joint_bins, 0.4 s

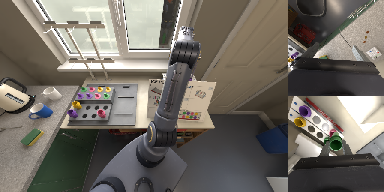R joints 38 21 -28 60 1 84 -64, 296 -653 244, 0 1 -100, -1 100 1, 37. L joints 28 1 2 81 -18 89 -27, 343 464 322, 0 0 -100, 0 100 0, 110. Torso joints 582. Base. Head -45 53. Camera 24 -52 688, 43 -43 -79, -70 -71 0

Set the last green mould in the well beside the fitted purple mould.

184 161 130 68 156 152 88 64 128 128 128 128 128 128 128 255 128 128 128 128 128 128
